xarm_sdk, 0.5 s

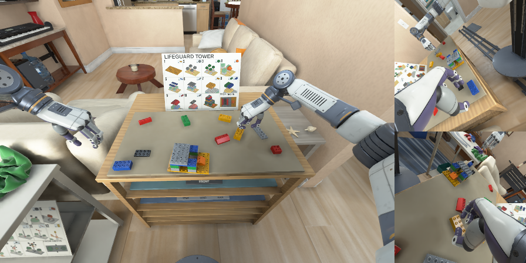R 598 -219 75, 0 1 -100, -20 98 1, 13, tips 18 27 106, 17 66 108, 6 43 74, -10 40 66, -21 39 59. L 438 353 164, 0 0 -100, 0 100 0, 43, tips 15 -18 124, 24 -76 126, 7 -76 125, -10 -40 66, -21 -40 59. Base. Head 0 45. Camera 131 0 521, 71 0 -71, 0 -100 0
right.set_servo_cartesian([597.7, -219.1, 75.0, 179.7, 0.1, -168.5])
right.set_gripper_position(113)
right.move_thumb(17.5, 27.0, 106.0)
right.move_index(17.4, 66.4, 107.7)
right.move_middle(6.5, 43.2, 74.1)
right.move_ring(-9.7, 40.2, 66.1)
right.move_little(-21.2, 39.2, 59.4)
left.set_servo_cartesian([437.7, 352.7, 163.9, -179.8, -0.1, 179.8])
left.set_gripper_position(379)
left.move_thumb(14.6, -17.9, 124.4)
left.move_index(23.9, -75.8, 125.7)
left.move_middle(6.7, -75.6, 124.9)
left.move_ring(-10.0, -40.5, 66.4)
left.move_little(-21.0, -39.6, 59.5)
base.move(0.0, 0.0, 0.0)
head.move(0.1, 44.9)

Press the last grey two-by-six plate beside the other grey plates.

right.set_servo_cartesian([639.0, -297.8, 53.8, 180.1, 0.4, -163.9])
right.move_thumb(17.4, 26.9, 106.0)
right.move_index(17.3, 66.4, 107.6)
right.move_middle(6.5, 43.2, 73.8)
right.move_ring(-9.7, 40.2, 66.2)
right.move_little(-21.4, 39.7, 59.0)
left.set_servo_cartesian([438.1, 352.8, 163.5, -179.8, -0.2, 179.8])
left.set_gripper_position(378)
left.move_thumb(14.7, -17.3, 124.4)
left.move_index(24.5, -76.3, 125.7)
left.move_middle(6.7, -75.4, 124.9)
left.move_ring(-10.0, -40.1, 65.8)
left.move_little(-20.8, -39.6, 59.3)
base.move(0.0, -0.1, 0.0)
